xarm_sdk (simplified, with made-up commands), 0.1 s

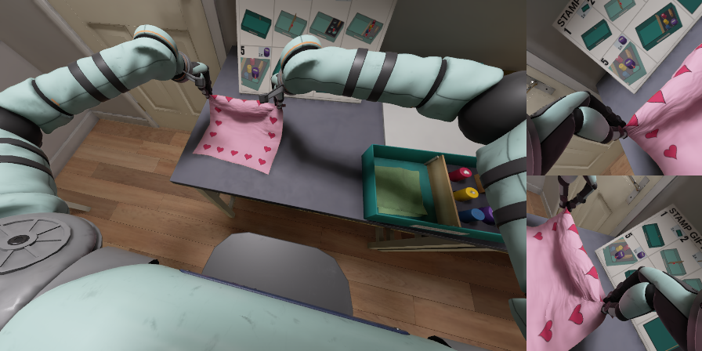R 569 82 98, 2 1 -100, 89 45 2, 0, tips 13 30 105, 18 40 105, 6 40 107. L 574 305 99, 2 1 -100, -100 2 -2, 0, tips 13 -30 106, 19 -40 105, 5 -38 105. Base. Head 13 54. Camera 170 18 488, 38 13 -92, 22 -97 -5
right.set_servo_cartesian([569.3, 82.0, 98.1, 178.6, 0.0, 116.8])
right.set_gripper_position(0)
right.move_thumb(13.1, 30.2, 104.9)
right.move_index(17.6, 39.9, 104.7)
right.move_middle(5.9, 40.5, 106.7)
left.set_servo_cartesian([574.0, 305.0, 99.3, -178.9, 0.4, -91.1])
left.set_gripper_position(0)
left.move_thumb(12.7, -29.8, 105.7)
left.move_index(19.0, -40.3, 104.9)
left.move_middle(5.1, -38.5, 104.8)
base.move(0.0, 0.0, 0.0)
head.move(13.0, 54.3)

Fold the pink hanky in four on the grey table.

right.set_servo_cartesian([573.9, 59.1, 141.4, 178.7, 0.0, 117.3])
right.move_thumb(14.1, 48.2, 98.9)
right.move_index(16.6, 30.0, 100.7)
right.move_middle(3.9, 32.5, 102.7)
left.set_servo_cartesian([577.3, 282.8, 142.4, -179.0, 0.3, -90.6])
left.move_thumb(14.7, -50.8, 98.7)
left.move_index(16.0, -29.3, 99.9)
left.move_middle(4.1, -33.2, 102.6)
base.move(-0.1, 0.0, 0.0)
